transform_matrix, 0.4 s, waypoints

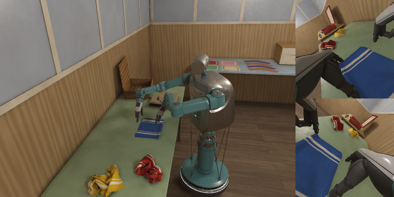R 609 -83 87, -3 2 -100, 52 85 0, 70, tips 15 -13 123, 15 101 125, 6 43 74. L 466 4 87, 20 -13 -97, -52 -85 0, 72, tips 15 12 123, 15 -106 124, 6 -44 74. Base. Camera 808 1530 1040, -15 -89 -43, -98 18 -3
right matrix: -0.853 0.522 -0.028 0.609 0.522 0.853 0.018 -0.083 0.033 0.001 -0.999 0.087; gripper: 0.070; thumb: 0.015 -0.013 0.123; index: 0.015 0.101 0.125; middle: 0.006 0.043 0.074
left matrix: 0.828 -0.523 0.201 0.466 -0.508 -0.852 -0.125 0.004 0.237 0.001 -0.972 0.087; gripper: 0.072; thumb: 0.015 0.012 0.123; index: 0.015 -0.106 0.124; middle: 0.006 -0.044 0.074
base: 0.000 0.000 0.000

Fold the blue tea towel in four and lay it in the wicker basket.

right matrix: -0.852 0.522 -0.027 0.609 0.522 0.853 0.019 -0.083 0.033 0.002 -0.999 0.087; index: 0.015 0.105 0.124; middle: 0.006 0.043 0.075
left matrix: 0.829 -0.523 0.200 0.467 -0.508 -0.852 -0.124 0.004 0.236 0.001 -0.972 0.086; thumb: 0.015 0.013 0.123
base: -0.015 -0.074 0.132
